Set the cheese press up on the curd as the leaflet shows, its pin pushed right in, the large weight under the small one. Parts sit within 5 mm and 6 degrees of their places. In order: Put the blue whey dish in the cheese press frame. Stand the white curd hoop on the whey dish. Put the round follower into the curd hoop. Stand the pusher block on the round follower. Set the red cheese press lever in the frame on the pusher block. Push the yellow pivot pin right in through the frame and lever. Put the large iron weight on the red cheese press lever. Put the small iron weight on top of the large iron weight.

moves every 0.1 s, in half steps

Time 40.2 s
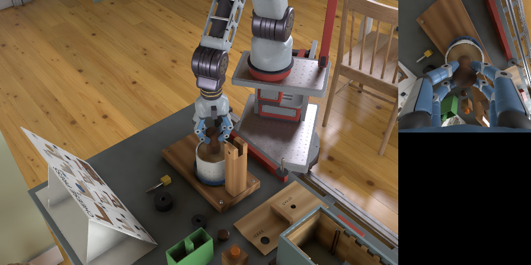C542 R500722491500600500599500513019t520483645i518518645m482519645r482482645e533605561

R500518500i502459475m502459475r502541475
R500512500i502459475m502459475r502541475
Ri502459474m502459474r502541474
Ri502459474m502459474r502541474
Ri502459474m502459474r502541474
Ri502459475m502459475r502541475
Rt499514494i501477490m501477490r501523490
Rt500499500i500499500m500499500r500501500
Ri500501500m500501500r500499500
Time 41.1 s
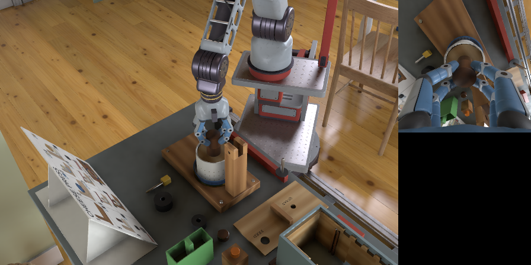C542 R500724491500600500599500513021t520482645i518519646m482519646r482480646e533606560

hold
Rt499500500
Ri500500499m500500499r500500499
Rt499496500i500504500m500504500r500496500
Rt499490500i500510500m500510500r500491500
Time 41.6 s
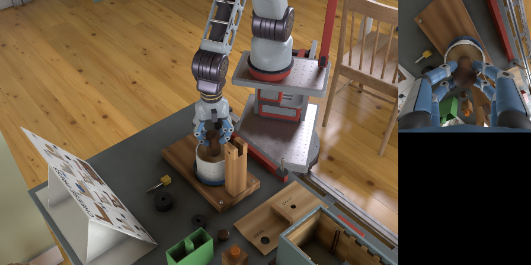C542 R500724491500600500599500513026t520480645i518521646m482522645r482478646e533606560

Rt499488501i500511501m500511501r500490501
Rt499493501i500507501m500507501r500494501
Rt500498501i500502501m500502501
hold
R500490500t500501500i500499500m500499500
